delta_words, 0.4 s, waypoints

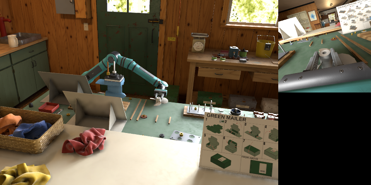R 188 913 1910, -23 7 -97, -97 0 23, 39. Base. Camera 967, 1 41 91, 100 -2 0

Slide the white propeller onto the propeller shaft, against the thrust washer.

R left 14 up 25 away 5 tipaway 0 close 9 B500500500
